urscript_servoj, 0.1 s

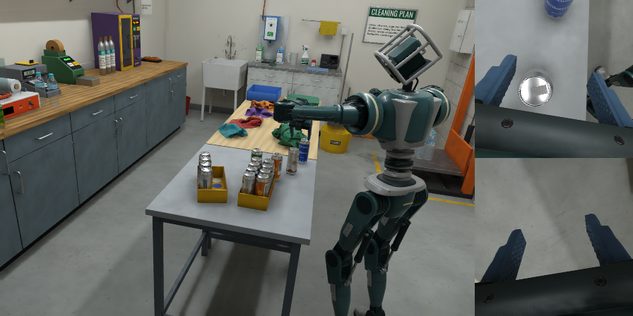R joints 94 57 -99 113 -90 85 -73, 417 -243 1033, 0 0 -100, 78 62 0, 68. L joints 87 67 -94 120 -96 59 3, 436 211 1031, 27 -33 -91, -78 -63 0, 80. Torso joints 486. Base. Camera -1067 1372 1659, 82 -43 -39, -44 -90 7
servoj([1.6406, 0.9994, -1.7218, 1.9797, -1.5719, 1.4750, -1.2679]) # right
rq_move(97) # right
servoj([1.5116, 1.1760, -1.6493, 2.1016, -1.6759, 1.0301, 0.0456]) # left
rq_move(69) # left
set_torso([0.486])
set_base([0.000, 0.000, 0.0000])

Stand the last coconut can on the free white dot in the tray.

servoj([1.6402, 0.9991, -1.7221, 1.9782, -1.5723, 1.4749, -1.2692]) # right
servoj([1.4405, 1.2803, -1.6785, 2.1137, -1.7027, 0.9635, -0.0411]) # left
set_base([0.000, 0.000, 0.0001])
